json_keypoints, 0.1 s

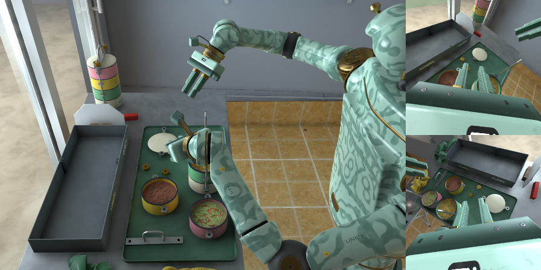R 566 -305 258, 55 44 -71, 62 -78 0, 24. L 598 -87 238, 40 -74 -54, -85 -52 8, 24. Base. Camera 545 688 906, -2 -77 -64, -100 2 0
{"right": {"points": [499.6, -357.5, 343.5, 552.1, -288.1, 258.0, 579.4, -322.5, 258.1]}, "left": {"points": [549.8, 1.7, 303.0, 579.7, -98.2, 239.8, 616.7, -75.6, 236.5]}, "base": [0.0, 0.0, 0.000]}

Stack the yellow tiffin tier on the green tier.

{"right": {"points": [508.2, -374.2, 296.1, 563.0, -306.6, 210.6, 589.1, -341.9, 210.7]}, "left": {"points": [547.4, -1.8, 253.9, 580.0, -97.4, 185.5, 616.4, -73.6, 183.5]}}
